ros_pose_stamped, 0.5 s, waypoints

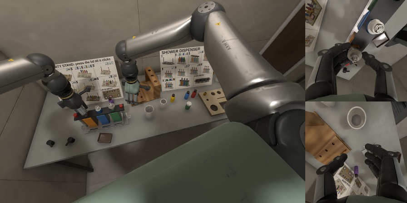R 551 -123 167, -1 0 -100, -77 63 0, 44, tips 0 -32 145, 23 30 147, 0 30 147, -23 30 147. L 579 165 175, 0 0 -100, -95 -30 -1, 32, tips 0 22 145, 23 -21 146, 0 -28 147, -23 -22 146. Base. Head -26 55. Camera 122 -31 743, 51 -25 -82, -43 -90 0
right_pose: {position: {x: 0.5505, y: -0.1231, z: 0.1675}, orientation: {x: 0.427, y: -0.904, z: -0.001, w: 0.003}}
right_gripper: {position: 0.0442}
right_thumb: {thumb_x: 0.0000, thumb_y: -0.0318, thumb_z: 0.1448}
right_index: {index_x: 0.0230, index_y: 0.0301, index_z: 0.1469}
right_middle: {middle_x: 0.0000, middle_y: 0.0300, middle_z: 0.1467}
right_ring: {ring_x: -0.0230, ring_y: 0.0301, ring_z: 0.1468}
left_pose: {position: {x: 0.5785, y: 0.1651, z: 0.1752}, orientation: {x: -0.807, y: 0.591, z: -0.001, w: 0.003}}
left_gripper: {position: 0.0323}
left_thumb: {thumb_x: 0.0000, thumb_y: 0.0224, thumb_z: 0.1445}
left_index: {index_x: 0.0230, index_y: -0.0213, index_z: 0.1460}
left_middle: {middle_x: 0.0000, middle_y: -0.0276, middle_z: 0.1470}
left_ring: {ring_x: -0.0230, ring_y: -0.0222, ring_z: 0.1458}
base: {forward: 0.0000, left: 0.0000, turn_left: 0.000}
head: {pan: -0.446, tilt: 0.959}

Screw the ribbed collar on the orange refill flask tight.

right_pose: {position: {x: 0.5507, y: -0.1236, z: 0.1667}, orientation: {x: 0.427, y: -0.904, z: 0.000, w: 0.003}}
right_gripper: {position: 0.0439}
right_thumb: {thumb_x: 0.0000, thumb_y: -0.0320, thumb_z: 0.1446}
right_index: {index_x: 0.0230, index_y: 0.0304, index_z: 0.1469}
right_middle: {middle_x: 0.0000, middle_y: 0.0298, middle_z: 0.1467}
right_ring: {ring_x: -0.0230, ring_y: 0.0306, ring_z: 0.1467}
left_pose: {position: {x: 0.5787, y: 0.1653, z: 0.1756}, orientation: {x: -0.678, y: 0.735, z: -0.001, w: 0.003}}
left_gripper: {position: 0.0173}
left_thumb: {thumb_x: 0.0000, thumb_y: 0.0175, thumb_z: 0.1432}
left_index: {index_x: 0.0230, index_y: -0.0180, index_z: 0.1449}
left_middle: {middle_x: 0.0000, middle_y: -0.0194, middle_z: 0.1451}
left_ring: {ring_x: -0.0230, ring_y: -0.0200, ring_z: 0.1454}
base: {forward: 0.0000, left: -0.0001, turn_left: 0.000}
head: {pan: -0.438, tilt: 0.959}
